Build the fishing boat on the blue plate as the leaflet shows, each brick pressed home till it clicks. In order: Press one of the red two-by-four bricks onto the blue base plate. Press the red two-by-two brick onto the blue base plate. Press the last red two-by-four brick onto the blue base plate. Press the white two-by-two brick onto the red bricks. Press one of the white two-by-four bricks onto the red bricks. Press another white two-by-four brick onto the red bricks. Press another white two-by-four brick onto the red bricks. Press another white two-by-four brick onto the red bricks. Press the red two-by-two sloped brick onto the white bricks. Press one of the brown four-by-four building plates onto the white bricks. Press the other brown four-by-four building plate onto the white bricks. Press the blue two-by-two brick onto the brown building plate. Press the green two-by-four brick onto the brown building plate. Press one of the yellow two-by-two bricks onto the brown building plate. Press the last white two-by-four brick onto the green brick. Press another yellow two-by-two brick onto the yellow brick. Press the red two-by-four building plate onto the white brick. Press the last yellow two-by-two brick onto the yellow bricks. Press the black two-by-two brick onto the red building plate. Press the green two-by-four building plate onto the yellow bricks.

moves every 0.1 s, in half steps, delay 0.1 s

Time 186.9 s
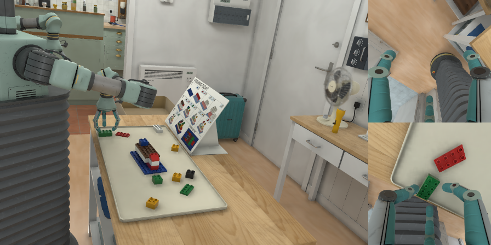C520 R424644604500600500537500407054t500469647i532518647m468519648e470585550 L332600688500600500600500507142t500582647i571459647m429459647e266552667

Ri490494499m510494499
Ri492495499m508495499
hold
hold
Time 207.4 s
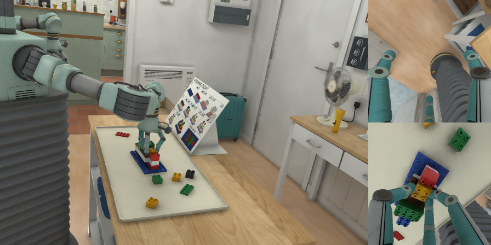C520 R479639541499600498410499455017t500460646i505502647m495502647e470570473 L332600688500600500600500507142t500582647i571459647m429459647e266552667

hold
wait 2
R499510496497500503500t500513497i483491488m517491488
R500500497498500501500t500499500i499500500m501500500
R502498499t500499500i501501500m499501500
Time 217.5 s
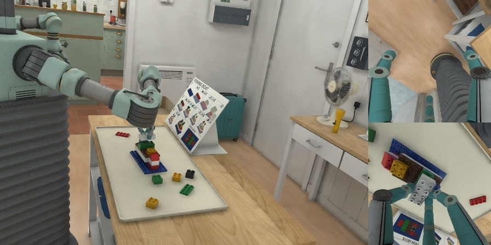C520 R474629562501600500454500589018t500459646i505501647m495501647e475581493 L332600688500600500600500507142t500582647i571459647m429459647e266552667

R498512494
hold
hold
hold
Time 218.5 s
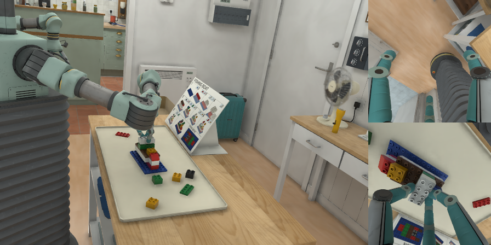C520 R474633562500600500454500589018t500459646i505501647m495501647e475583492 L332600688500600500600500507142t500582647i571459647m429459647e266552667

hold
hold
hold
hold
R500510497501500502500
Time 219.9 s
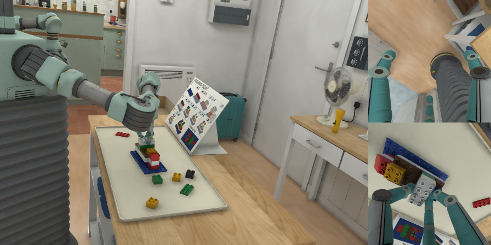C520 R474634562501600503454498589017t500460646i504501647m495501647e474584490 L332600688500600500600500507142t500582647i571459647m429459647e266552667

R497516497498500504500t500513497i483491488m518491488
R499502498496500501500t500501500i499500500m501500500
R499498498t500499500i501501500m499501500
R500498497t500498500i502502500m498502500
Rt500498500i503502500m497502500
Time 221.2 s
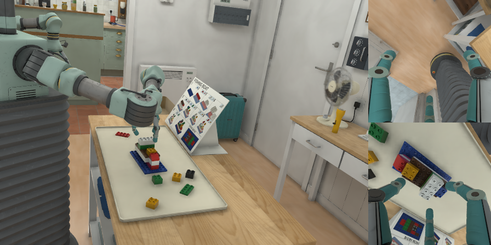C520 R479626555500600501441499581086t500439647i540523647m459523647e474576483 L332600688500600500600500507142t500582647i571459647m429459647e266552667

R551492430500454500500t500506500
R551496430500456500500t500507500
R553500431499454498500t500507500
R551504430499456498500t500507500
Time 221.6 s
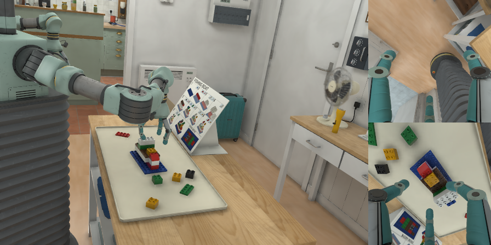C520 R488625544500600501422499563081t500447647i540523647m459524647e470570474 L332600688500600500600500507142t500582647i571459647m429459647e266552667

R551510430499454498500
R551514430500456500500
R553522431500454500500
R551536433500456500500
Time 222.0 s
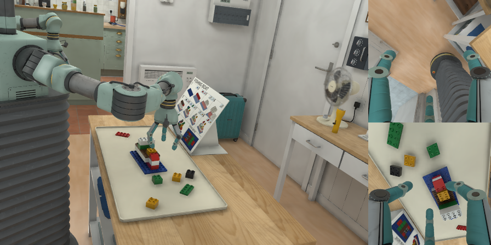C520 R496626534500600500410500544078t500453647i540523647m459524647e468567469 L332600688500600500600500507142t500582647i571459647m429459647e266552667

R548552435500458500500
R536568450499466498500
R523574465500478497500
R510568481500488497500
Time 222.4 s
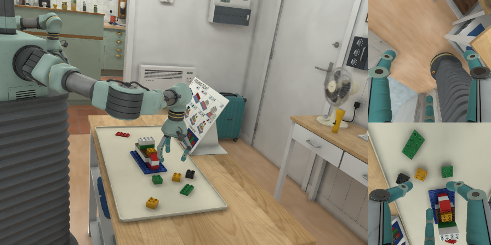C520 R504634523499600500402499521078t500453647i540523647m459524647e465566465 L332600688500600500600500507142t500582647i571459647m429459647e266552667

R504552492
R499530498
R497512500500500500500
hold
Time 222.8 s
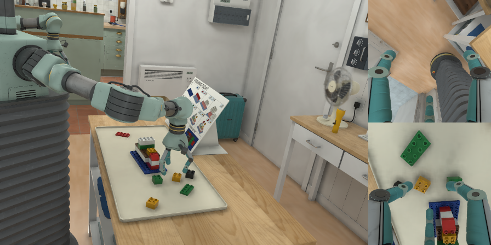C520 R506644521500600500401500515078t500453647i540523647m459524647e466568465 L333600688500600500600500507142t500582647i571459647m429459647e266552667

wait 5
R498496501
hold
hold
R497498500
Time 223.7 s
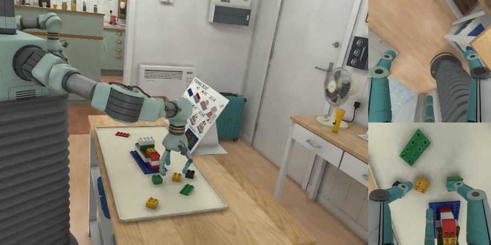C520 R506645521500600500401500516078t500453647i540523647m459524647e466568465 L332600688500600500600500507142t500582647i571459647m429459647e266552667

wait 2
Rt500495500i491495500m508495500
Ri494497503m507496503
Ri494497503
Rt500498500i493496502m506496502
Ri490494500m509495500
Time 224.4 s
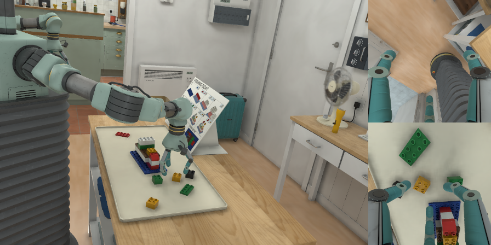C520 R506645521500600500401500515072t500449647i535520649m465520649e466568465 L332600688500600500600500507142t500582647i571459647m429459647e266552667

Ri489494499m510494500
Ri489494499m510494499
Ri490494498m510494499
Ri490494498m511494498
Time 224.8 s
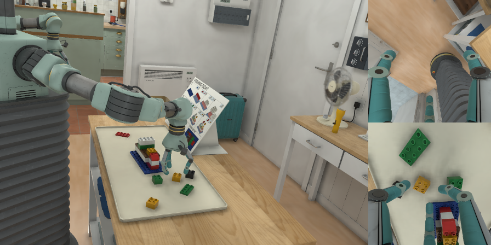C520 R506645521500600500401500515054t500448647i522513649m476513649e466568465 L332600688500600500600500507142t500582647i571459647m429459647e266552667

Ri491495498m510494498
Rm507496498
hold
hold
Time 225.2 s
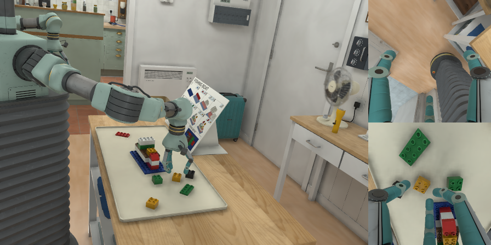C520 R506645521500600500401500515039t500448647i513508647m486508647e466568465 L332600688500600500600500507142t500582647i571459647m429459647e266552667

R499514498
R499530498500498500500
R499538498
R499532498
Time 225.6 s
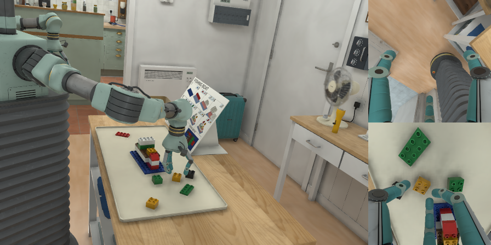C520 R506648521500600500401500515037t500448647i512507647m488507646e466570466 L332600688500600500600500507142t500582647i571459647m429459647e266552667

hold
hold
hold
R497498500
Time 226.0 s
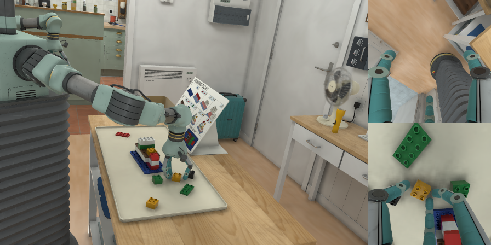C520 R506651521500600500401500515037t500448647i512507647m488507646e466571466 L332600688500600500600500507142t500582647i571459647m429459647e266552667

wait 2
Rt500505500i496497500m504498500
hold
Rt500505500i496497500m504498500
Rt500505500i495497500m504497500
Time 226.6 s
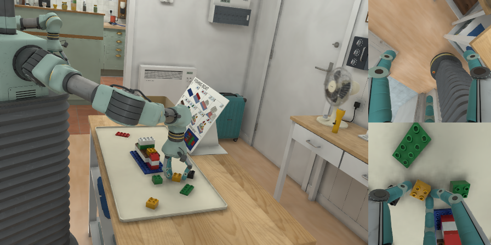C520 R506651521500600500401500515030t500452647i509505647m491505647e466571466 L332600688500600500600500507142t500582647i571459647m429459647e266552667

Rt500505500i495497500m504497500
Rt500505500m505497500
Rt500505500i497499499
Rt500501500i496499498m503499498
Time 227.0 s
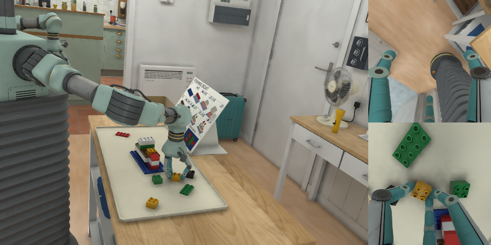C520 R506651521500600500401500515022t500457647i506503648m493503648e466571466 L332600688500600500600500507142t500582647i571459647m429459647e266552667

Rt500510498i485492491m514493491
Rt500520495i475486481m524487481
Rt500526491i469483472m530484473
Rt500525492
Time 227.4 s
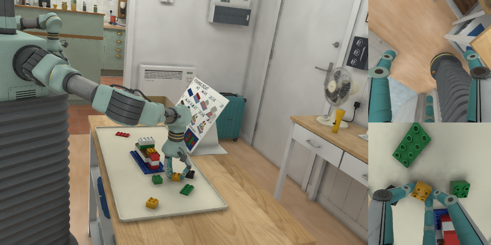C520 R506651521500600500401500515018t500459646i504501647m494502647e466571466 L332600688500600500600500507142t500582647i571459647m429459647e266552667

Rt500526492i469483473m531484474
hold
hold
R499476498
R497454500
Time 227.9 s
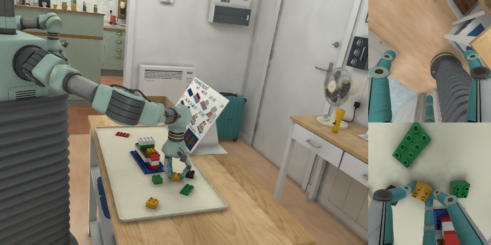C520 R506651521500600500401500515018t500460646i504501647m494501647e466570466 L332600688500600500600500507142t500582647i571459647m429459647e266552667

R493424503500496500500
R482408510500490500500
R465404523499478498500
R449412536499466498500
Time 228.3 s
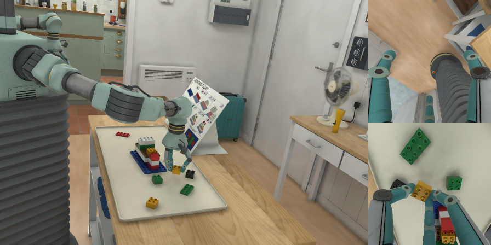C520 R505642522500600500401500513018t500460646i504501647m494501647e465567465 L333600688500600500600500507142t500582647i571459647m429459647e266552667

R434434546497458500500
R430454550497454500500
R428472551497454500500
R430482550497454500500
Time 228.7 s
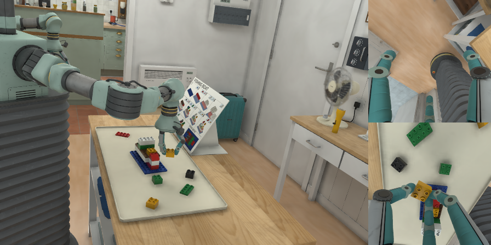C520 R496630528501600499400501492018t500460646i504501647m494501647e466566465 L332600688500600500600500507142t500582647i571459647m429459647e266552667

R435490547497456500500
R442496542497460500500
R451502535497468500500
R460506527498476501500
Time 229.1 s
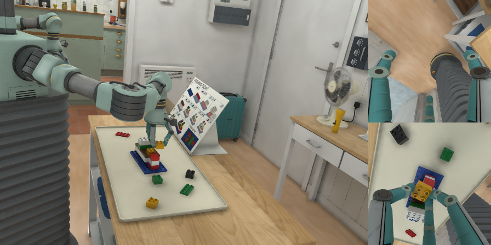C520 R485628537502600498406501466018t500460646i504501647m494501647e468568469 L332600688500600500600500507142t500582647i571459647m429459647e266552667

R471510518498484501500
R482514510498490501500
R490514503500494500500
R496514501
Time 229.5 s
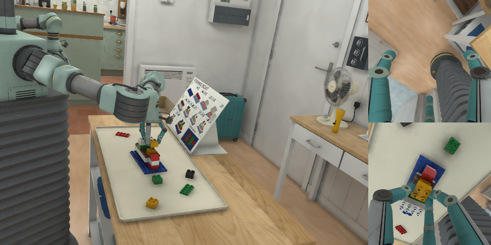C520 R480630541502600496411500455018t500460646i504501647m494501647e470571473 L332600688500600500600500507142t500582647i571459647m429459647e266552667

hold
hold
hold
hold
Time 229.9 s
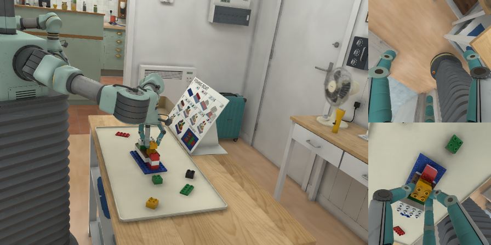C520 R479631541502600497411500454018t500460646i504501647m494501647e470571473 L332600688500600500600500507142t500582647i571459647m429459647e266552667

R499504498
R500510497
R500514497
R499512498
hold
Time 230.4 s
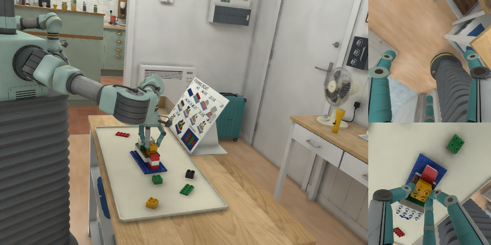C520 R480633541502600497411500454018t500460646i504501647m494501647e470572473 L332600688500600500600500507142t500582647i571459647m429459647e266552667

hold
R499504498
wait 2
R496502498
R493500498
hold
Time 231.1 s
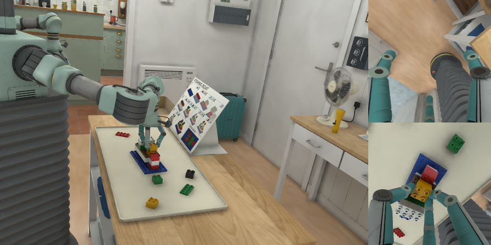C520 R480633541502600497411501455018t500460646i504501647m495501646e470572473 L332600688500600500600500507142t500582647i571459647m429459647e266552667

R496502498
R497508497498500501500
R499514496
R498520494498500504500
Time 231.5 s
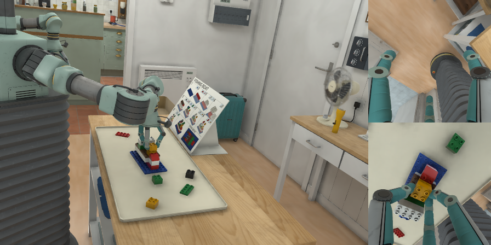C520 R479634541502600497411501455018t500460646i504501647m495501646e470572473 L332600688500600500600500507142t500582647i571459647m429459647e266552667

R499524493497500505500
R499522493
hold
hold
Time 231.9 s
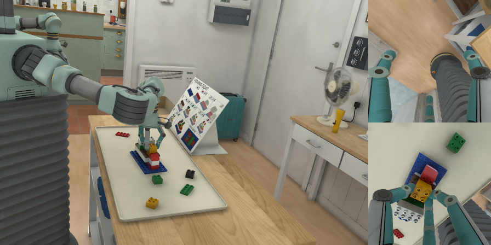C520 R479635541502600497411500455017t500460646i504501647m495501646e470572473 L332600688500600500600500507142t500582647i571459647m429459647e266552667

hold
R499510496498500501500t500513497i483491488m517491489
R499500498500500500500t500499500i500499500m501500500
R499496498t500499500i501501500m499501500
Rt500498500i502501500m498501500
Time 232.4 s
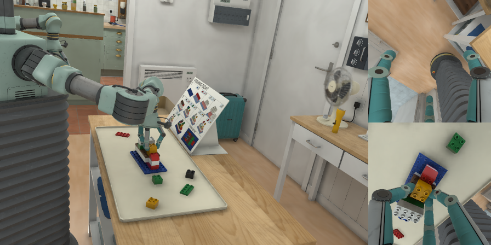C520 R479634541502600497411501454020t500458646i505502648m494502647e470572473 L332600688500600500600500507142t500582647i571459647m429459647e266552667

Rt500497500i502501499m497501499
R499490498t500492500i509505499m491505499
R498474501t500484500i526515498m477514499
R494454508500496500500t500481501i532519499m468520500
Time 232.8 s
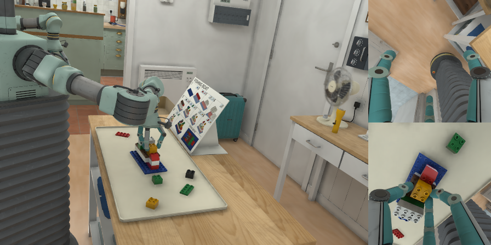C520 R479634541502600496411500454033t500452646i510505647m488505646e470572473 L332600688500600500600500507142t500582647i571459647m429459647e266552667

R483442530500488500500t500488500i527516500m475516500
R467442555500476500500t500497500i515509500e526498561
R451452586501466502500t500504500e535512590
R442464606501458502500t500506500e538518613
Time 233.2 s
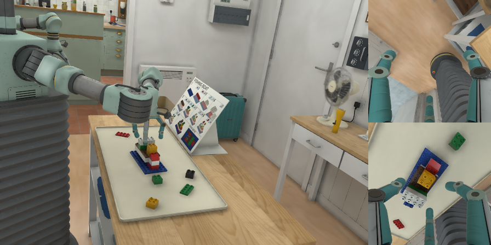C520 R476626546502600497415500448086t500438647i540523646m460523647e471572477 L332600688500600500600500507142t500582647i571459647m429459647e266552667

R434478618500454503500t500507500e536524630
R434486621501454502500t500507500e530516641
R431492621501454502500t500507500e521514643
R432498620501452502500t500506500
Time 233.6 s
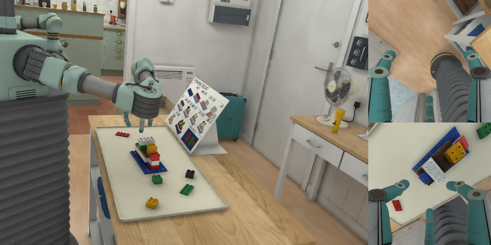C520 R466622566502600498431499427082t500447647i541523646m459523646e478574497 L332600688500600500600500507142t500582647i571459647m429459647e266552667

R432504620503452503500t500505500
R432510620503452503500
R432518620504454502500t500502500
R435528617503454500500
